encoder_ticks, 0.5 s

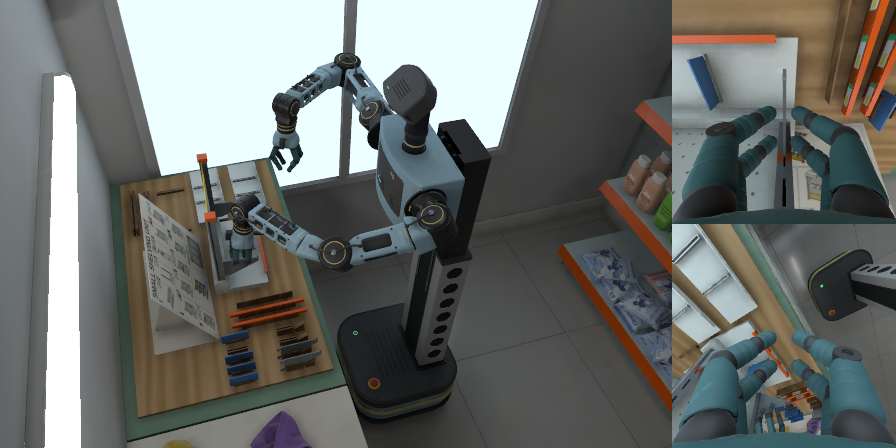R joints 52 92 -46 132 98 -87 -110, 357 -313 250, 6 12 -99, -87 50 0, 14, tips 18 -15 131, 19 15 131, -19 16 131, -19 -16 131. L joints 67 -5 -64 54 48 -90 -43, 574 -39 148, 17 -2 -99, 6 100 -1, 15, tips 19 15 131, 19 -16 131, -19 -15 131, -19 16 131. Torso joints 769. Base. Camera 661 1208 1611, -21 -65 -73, -96 28 2
2638,3097,1529,3547,3160,1063,801,14,18,-15,131,19,15,131,-19,16,131,-19,-16,131,2812,1995,1325,2663,2594,1024,1558,15,19,15,131,19,-16,131,-19,-15,131,-19,16,131,769,0,0,2048

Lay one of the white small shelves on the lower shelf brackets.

2638,3097,1528,3548,3159,1063,801,14,18,-15,131,19,15,131,-19,16,131,-19,-16,131,2836,2009,1318,2695,2622,995,1576,15,19,15,130,19,-15,131,-19,-16,131,-19,16,131,770,0,0,2048
